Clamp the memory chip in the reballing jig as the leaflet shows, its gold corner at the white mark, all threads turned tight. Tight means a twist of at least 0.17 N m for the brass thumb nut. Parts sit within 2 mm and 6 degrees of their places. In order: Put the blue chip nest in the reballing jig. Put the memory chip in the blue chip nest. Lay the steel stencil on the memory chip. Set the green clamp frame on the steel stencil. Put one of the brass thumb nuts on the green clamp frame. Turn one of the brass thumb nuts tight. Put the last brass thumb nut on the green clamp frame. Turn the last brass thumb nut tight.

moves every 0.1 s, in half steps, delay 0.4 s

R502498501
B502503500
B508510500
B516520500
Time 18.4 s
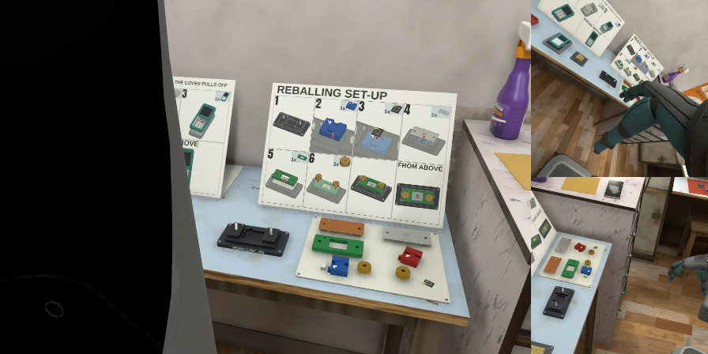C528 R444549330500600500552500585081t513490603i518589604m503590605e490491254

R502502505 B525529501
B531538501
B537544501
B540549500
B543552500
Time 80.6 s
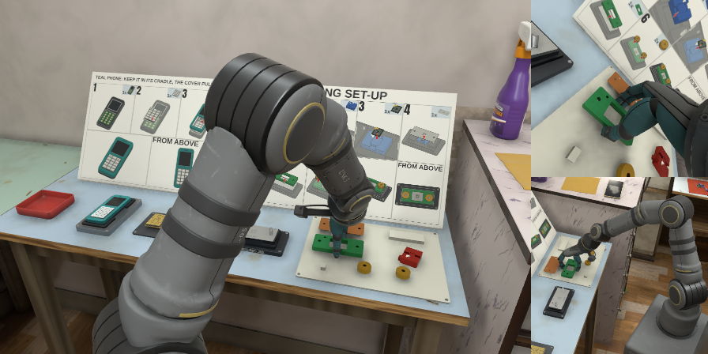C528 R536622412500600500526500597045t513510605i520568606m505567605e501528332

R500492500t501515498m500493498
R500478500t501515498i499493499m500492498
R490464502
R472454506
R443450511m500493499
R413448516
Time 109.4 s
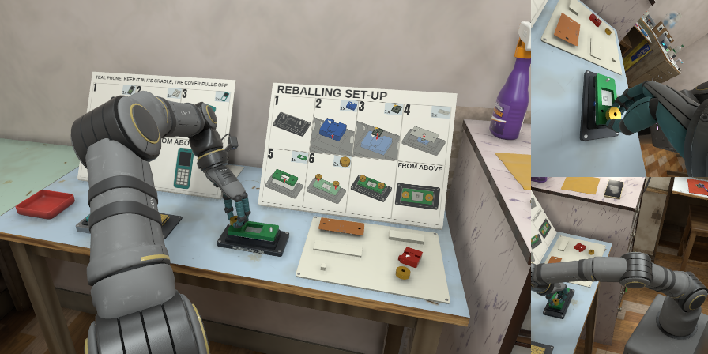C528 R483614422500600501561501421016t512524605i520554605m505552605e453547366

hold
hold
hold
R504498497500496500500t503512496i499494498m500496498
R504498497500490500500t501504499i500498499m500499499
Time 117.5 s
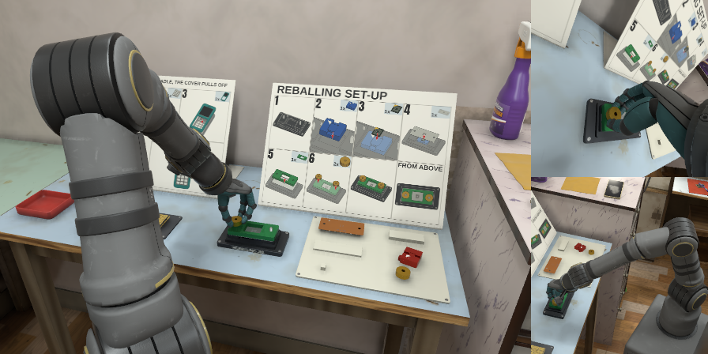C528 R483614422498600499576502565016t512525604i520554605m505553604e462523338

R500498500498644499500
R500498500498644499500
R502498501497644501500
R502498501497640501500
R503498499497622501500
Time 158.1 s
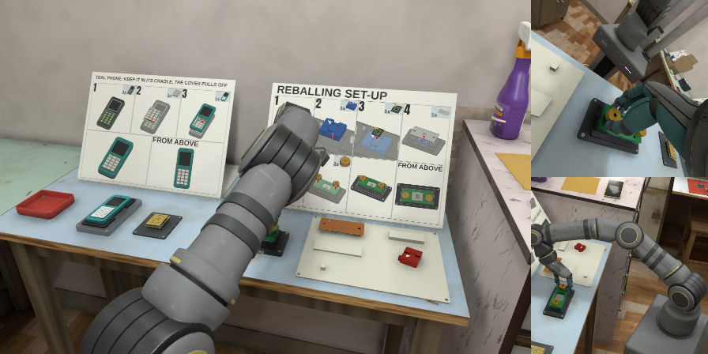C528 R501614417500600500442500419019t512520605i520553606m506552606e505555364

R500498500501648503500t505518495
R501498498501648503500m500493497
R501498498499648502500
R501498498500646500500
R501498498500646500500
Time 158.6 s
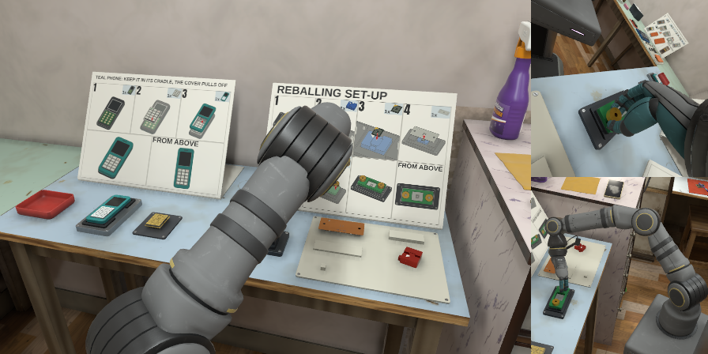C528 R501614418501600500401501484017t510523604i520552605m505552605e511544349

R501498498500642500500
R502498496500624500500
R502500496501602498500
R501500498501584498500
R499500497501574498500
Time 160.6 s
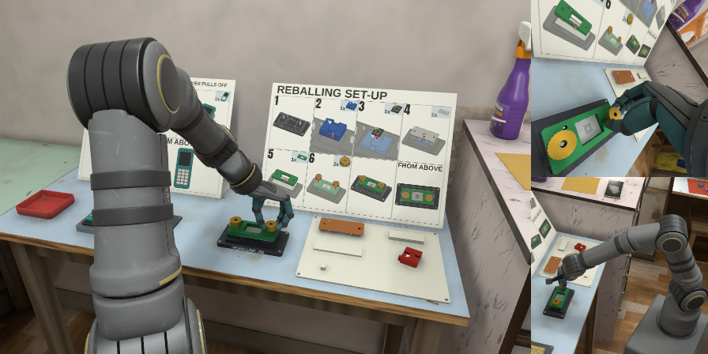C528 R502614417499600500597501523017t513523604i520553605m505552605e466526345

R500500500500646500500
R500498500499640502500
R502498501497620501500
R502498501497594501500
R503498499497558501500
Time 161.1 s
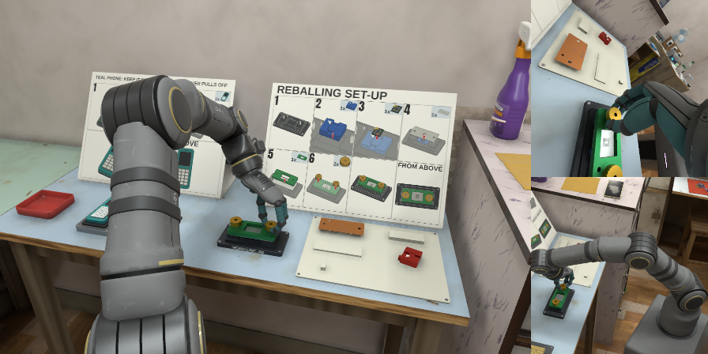C528 R502614417500600501563500423017t512523604i520553605m505552605e465540364

R503498499499530502500
hold
hold
hold
R501498498500496500500t503512497i499493498m500495498
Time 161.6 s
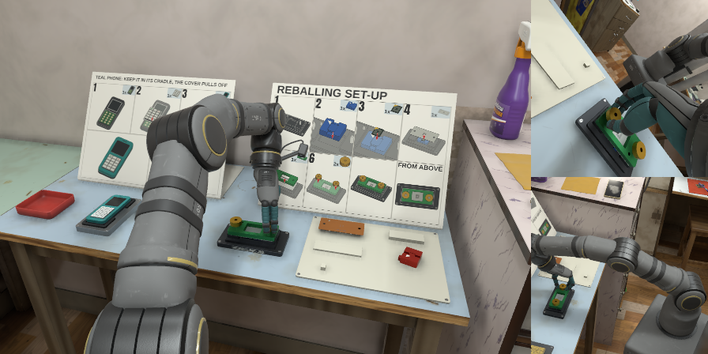C528 R501614417501600500490500400016t511524604i520553605m505552605e474551372

R501498498500490500500t501504499i500498499m500498499
R501498498500474500500t500499500i500501500m500501500
R503500499500454500500t500499500i500501500m500502500
R503500499500420500500t500498500i500502500m500502500
R503500499500390500500t500498500i500503500m500503500
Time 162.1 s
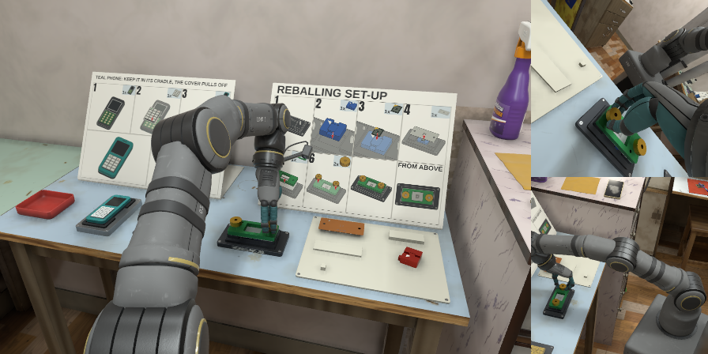C528 R501614417500600500486500401017t511523605i520553605m506552605e475552372

R500498500500370500500t500496500i500504500m500504500
R500498500500360500500t500497500
R500498500500358500500t500499500m500503500
R501498498501356498500t501501500
R500498500501356498500
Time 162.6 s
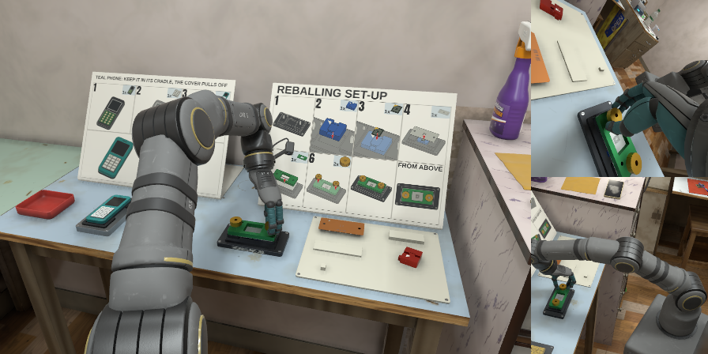C528 R502614417500600500532500405023t511520605i520556605m506556605e470548370

R500498500500356500500
R500498500500356500500t501501500
R498500499500356500500
R498500499502356501500
R496500498502360501500
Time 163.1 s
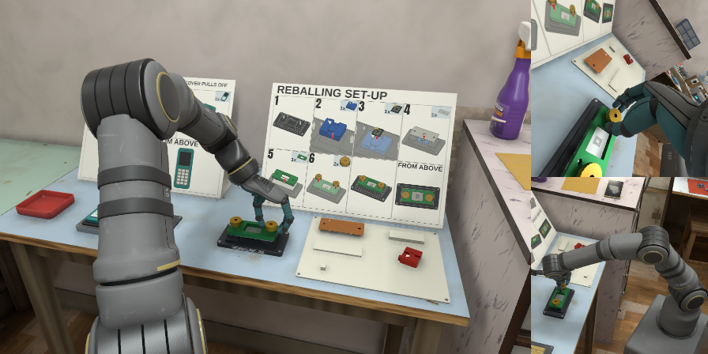C528 R502614417500600500597500474027t512519605i520559605m506559605e463532355

R499498497502382501500
R501498498502408501500
R503498499502430501500
R504498500502438501500
R504498500502440501500
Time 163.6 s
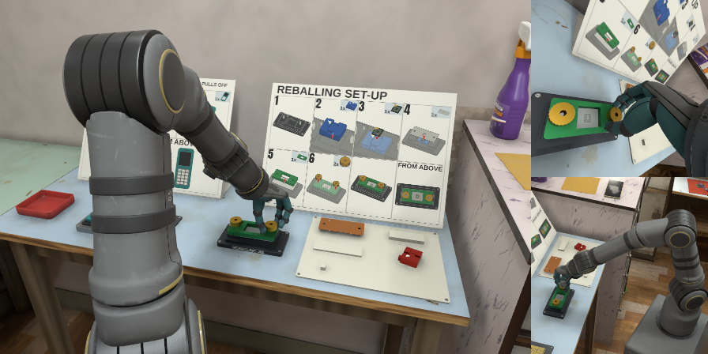C528 R501615417500600499574501567027t512520605i520559605m506559605e470522337

R506498501500440500500
R504498502501438498500
R501498503502436501500
R501498503502434501500
R501496503502418501500
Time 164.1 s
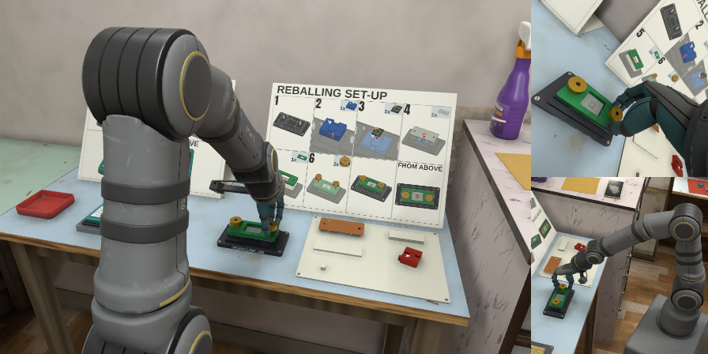C528 R501615417500600499532501595027t512520605i520559605m506559605e476521332

R501496503502394501500
R501496503502372501500e606546521
R502498501503360504500
R503500499501358503500
R504500497501356503500
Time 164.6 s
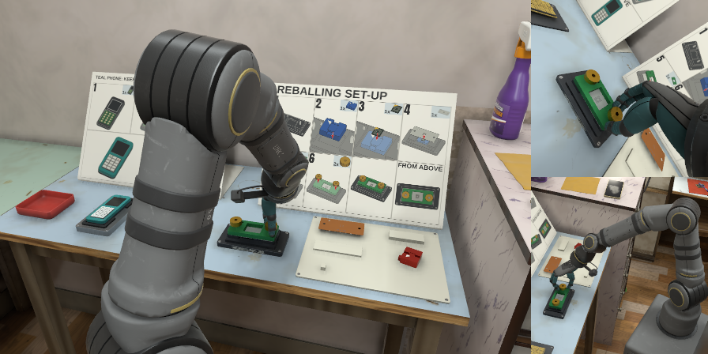C528 R501614417501600499485501599027t512520605i520559605m506559605e487522331

R504502497500356500500
R504504497498356499500
R504504497499356497500
R504504497499356497500
R501504498499356497500
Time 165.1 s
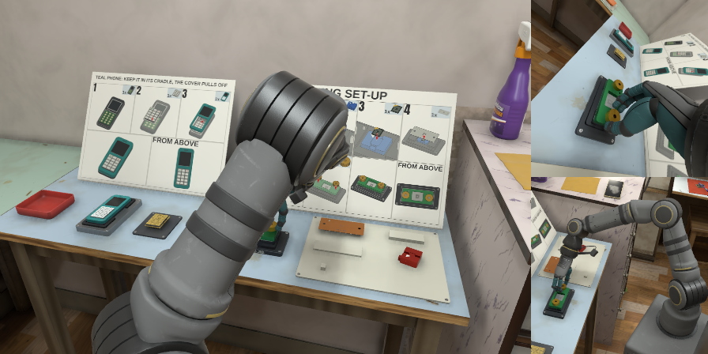C528 R501614418500600501411499545027t513519605i520559605m506559605e506533338

R501504498497358496500
R501502498497372496500
R501500498497394496500
R500500500497426496500
hold
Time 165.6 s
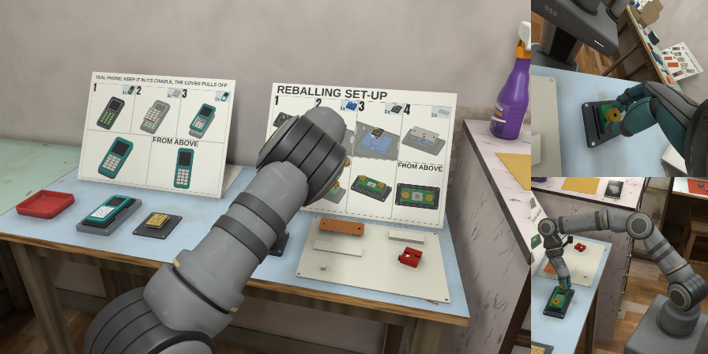C528 R502614417499600502414500449027t513520605i520559605m506559605e511550356

R500500500
hold
hold
R501498498500504500500t500502500i500499500m500498500
R501498498500510500500t500506500i500495500m500495500
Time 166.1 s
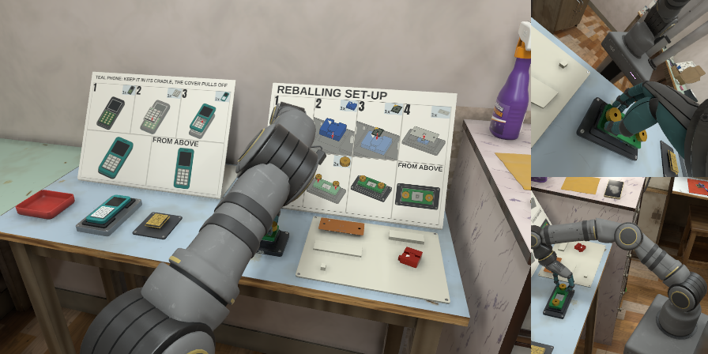C528 R502614417499600500457500410027t513520605i520559605m506559605e504556365

R501498498500522500500m500495500
R500498500500538500500t500501500i500495500m500494500
R500500500500568500500i500494500m500494500
R501500498500596500500t500505498i500498499m500499499
R503500499500620500500t501513497i499496498m500498498
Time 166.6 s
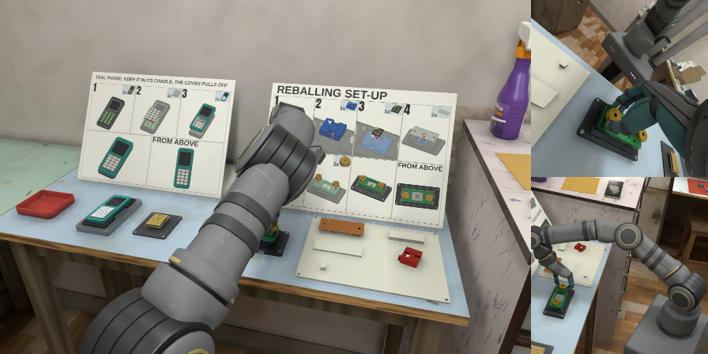C528 R502614417500600500456500410022t513522605i520556606m506556606e503556365

R503498499500634500500t502519495i498494497m499496497
R501498498499642502500t504519494i498493497m499493497
R501496498499646502500t505518495i499492498
R500496500501648503500t505517495
R500496500501648503500m500494498
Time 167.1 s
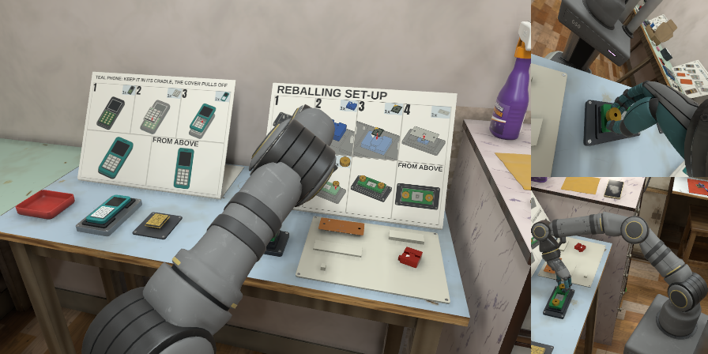C528 R501614417501600500420501440018t511522604i520553605m506553605e508553360

R499498497502648501500
R499498497500646500500
R499498497500646500500
R499500497500642500500
R499500497500624500500
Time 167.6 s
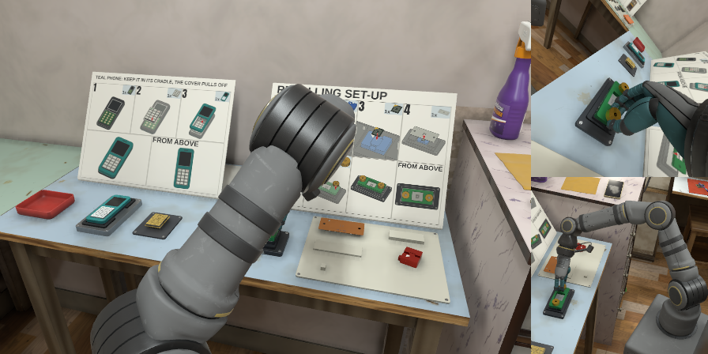C528 R502614418500600500406500534016t511524604i520553605m505552605e509537342

R499500497500600500500
R499500497500582500500t506517494i498492497
R499500497501572498500
R498498499501568498500
R497498501503564499500
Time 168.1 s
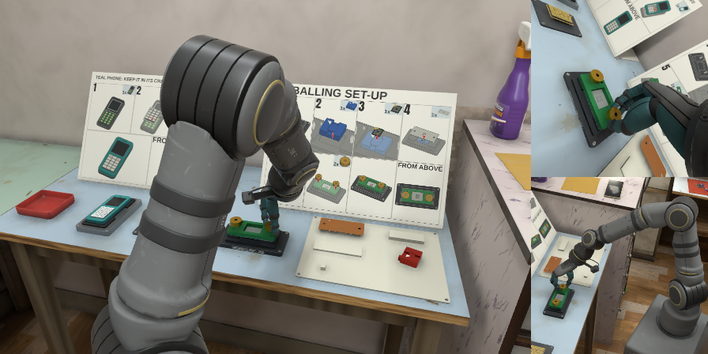C528 R502614418500600499477501597016t511524604i521553605m505552605e492524331

R497498501502562501500t504515496i498489497
R497498501500560500500
R499498502500564500500
R499500502499586497500
R499500502499612497500
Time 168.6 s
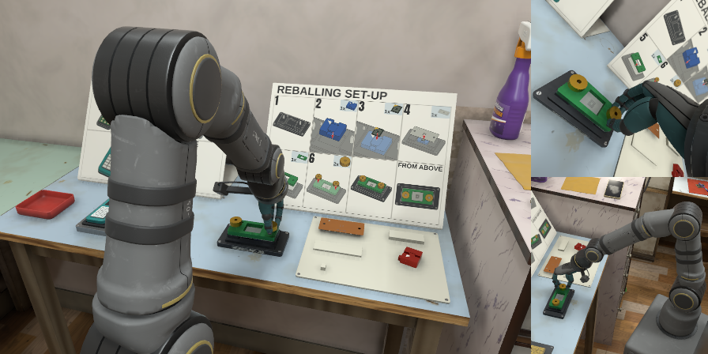C528 R502614417500600499529501596016t512525604i520555605m505553605e478521332

R501498503500634496500
R501498503500644496500
R502498501500646496500
R500500500499646497500t504517494m500495498
R500500500499646497500
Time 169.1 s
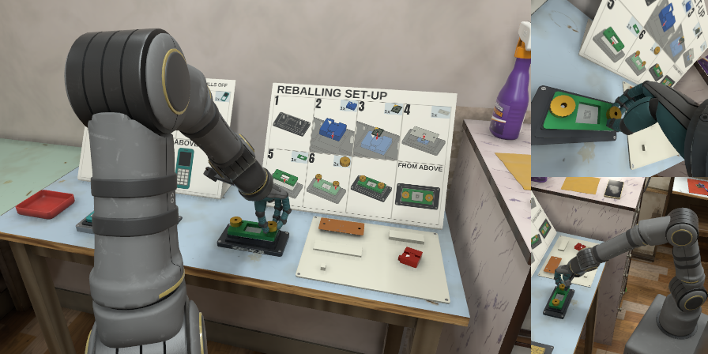C528 R502614417498600499579502561016t512525605i520554606m505553605e471521336

R500500500498646499500
R500500500498646499500
R500500500500646500500
R502500501500646500500
R502500501499642502500
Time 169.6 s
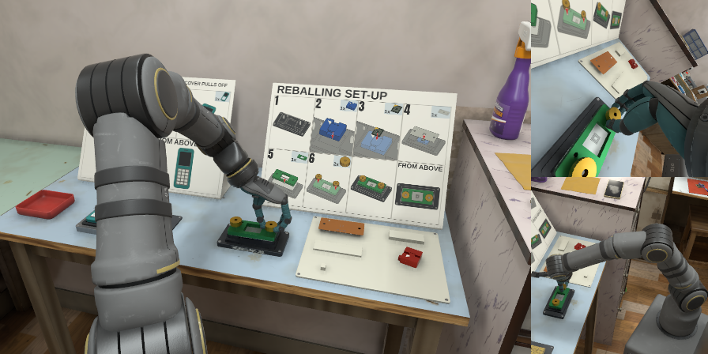C528 R502614417500600500597500475016t512524605i520553605m505552605e464531353

R502498501497622501500
R503498499497598501500
R503498499497562501500
hold
R504498497499512502500
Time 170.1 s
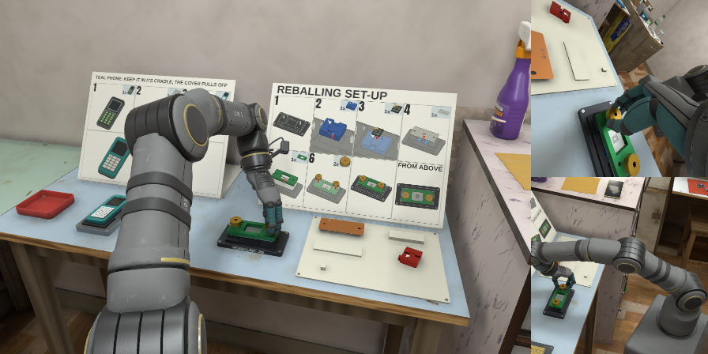C528 R501614417501600501521501402016t512524604i520553605m505552605e468546369

hold
hold
R503498499500496500500t503513497i499493498m500497499
R503498499500490500500t501504499i500498499m500499499
R503498499500474500500t500499500i500501500m500501500
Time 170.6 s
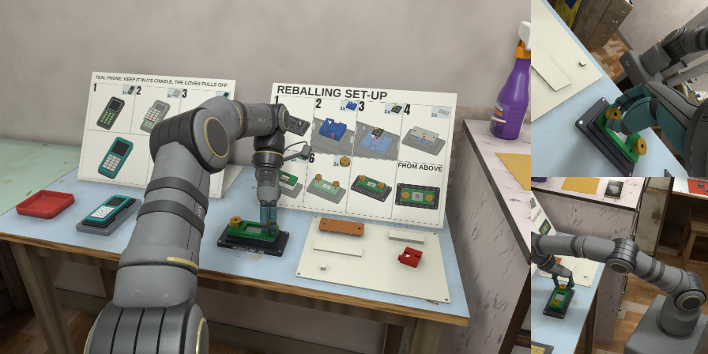C528 R501614417500600500486500401016t512524604i520553605m505552605e474552373

R504500497500454500500t500499500i500501500m500501500
R504500497500420500500t500498500i500502500m500502500
R503500499500390500500t500498500i500502500m500502500
R501498498500368500500t500497500i500503500m500504500
R500498500500360500500t500497500
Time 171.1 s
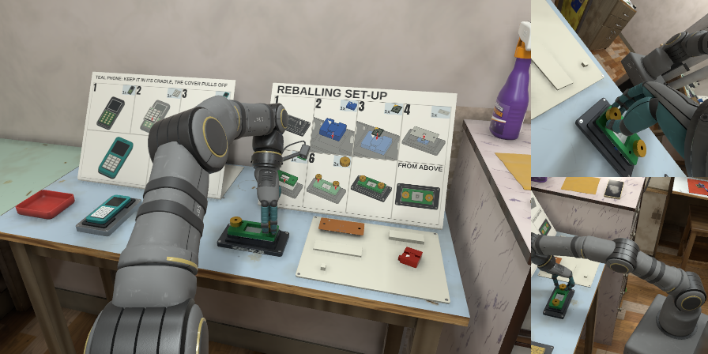C528 R501614417500600500493500400019t512523605i520555606m505553605e474552373

R501496498500356500500m500502500
R500498500500356500500t500499500i500501500m500501500
R500498500500356500500t500501500
R498500499500356500500
R498500499500356500500m501501500
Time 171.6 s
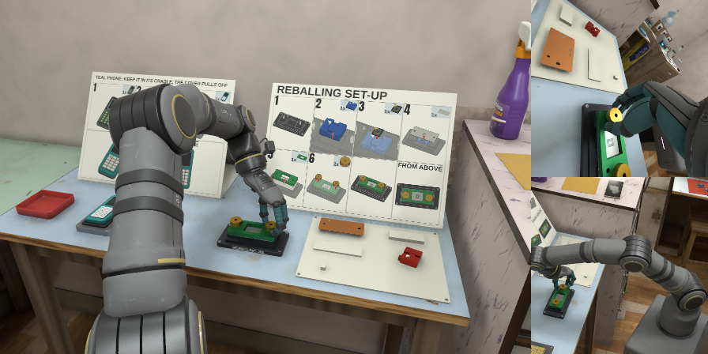C528 R502615417500600500565500424026t512519605i520558606m505557605e465542366

R498500499502356501500
R498500499502356501500
R498500499502360501500
R498498499502382501500
R500498500502408501500
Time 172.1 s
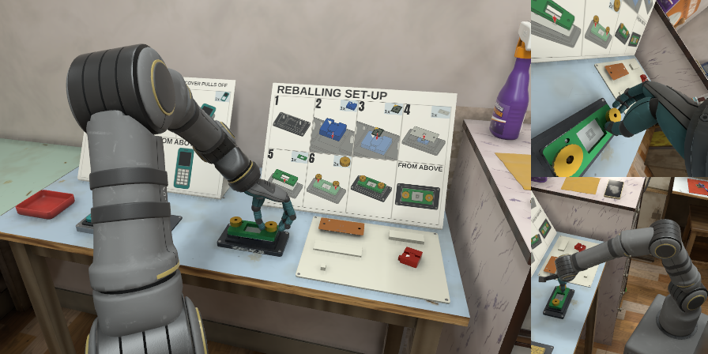C528 R502614418500600499599500514027t512519605i520559606m505558605e464527347

R502496501503428499500
R504498500503438499500
R504498500502440501500
R504498500500440500500
R504498502500438500500
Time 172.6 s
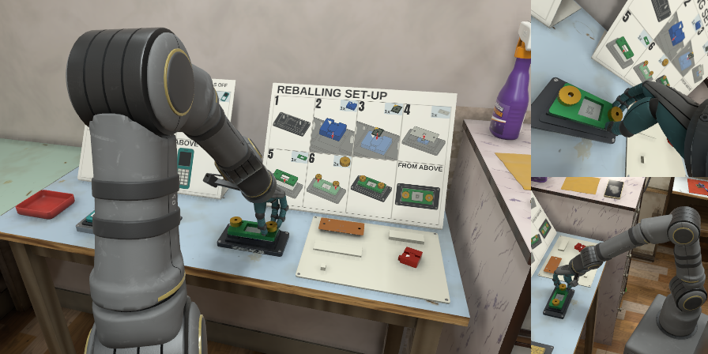C528 R501615417500600499555501584027t512519605i520559606m506559605e472521334

R501498503502436501500
R501498503502436501500
R501496503502418501500
R501496503502394501500
R501496503501372503500
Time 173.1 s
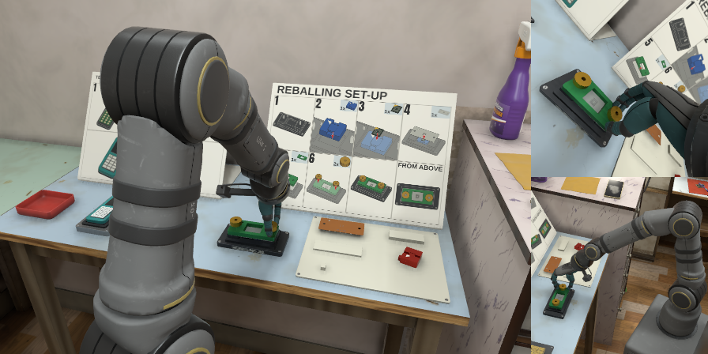C528 R502615417500600499516501599027t512519605i520559606m506559605e480521331

R502498501503360504500
R503500499501356503500
R504502497502356501500
R504502497500356500500t501501500
R504504497498356499500
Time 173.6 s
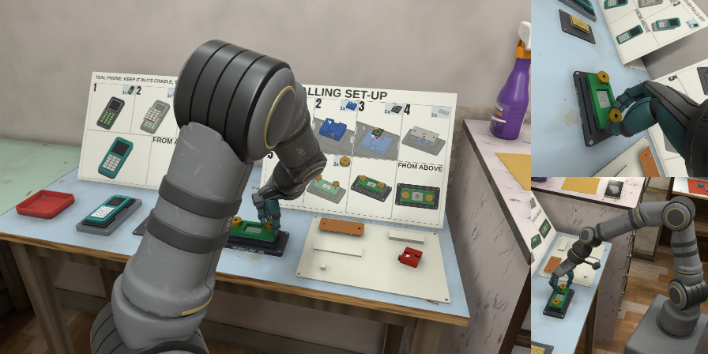C528 R501614418501600499452501587027t512519605i520559606m506559605e494525333

R504504497498356499500
R502504496498356499500
R502504496499356497500
R502504496497358496500
R501502498497372496500
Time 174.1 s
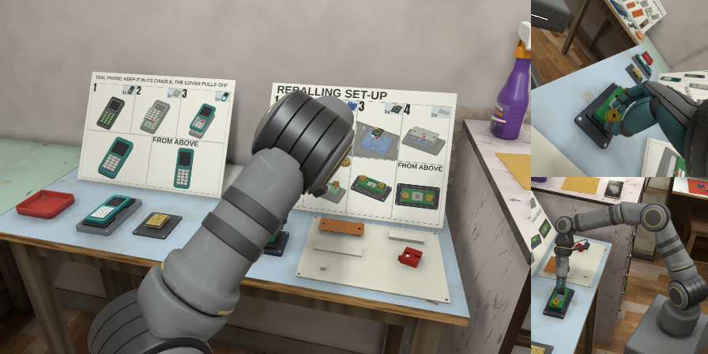C528 R501614418499600501400499506027t513519605i520559606m506559605e510540345

R501500498497394496500
R500500500497426496500
hold
hold
hold
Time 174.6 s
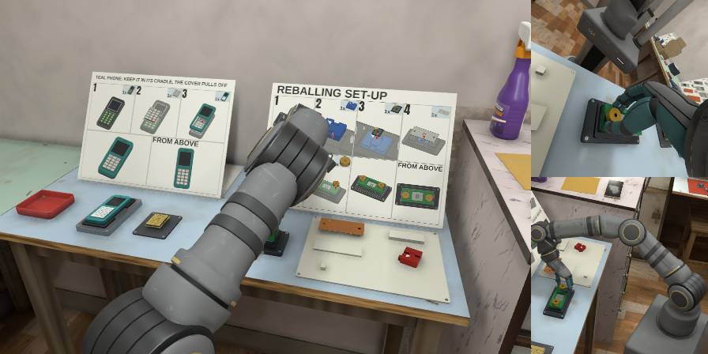C528 R502614417499600501437500422026t513520605i520559606m506559605e507554362

hold
R503498499500504500500t500502500i500498500m500499500
R503498499500510500500t500506500i500494500m500495500
R503498499500522500500
R501498498500538500500t500501500i500494500m500495501
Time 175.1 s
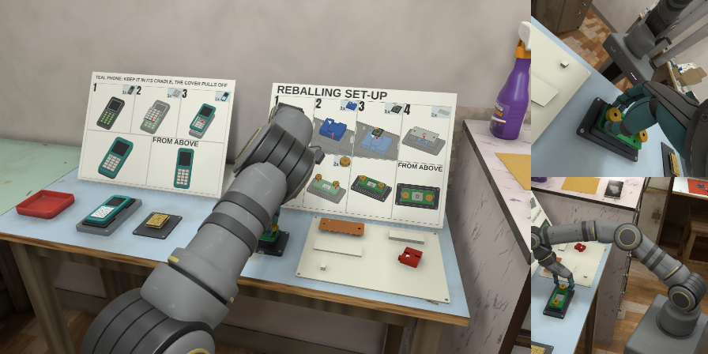C528 R501614417500600500458500409026t513520605i520559606m506559605e503556366

R501500498500568500500i500497499m500495500
R501500498500596500500t500506498i500497499m499498499
R500500500500620500500t501514496i499495498m499496497
R500498500500634500500t502520494i499493498m499494497
R500498500500642500500i498492498m500493497
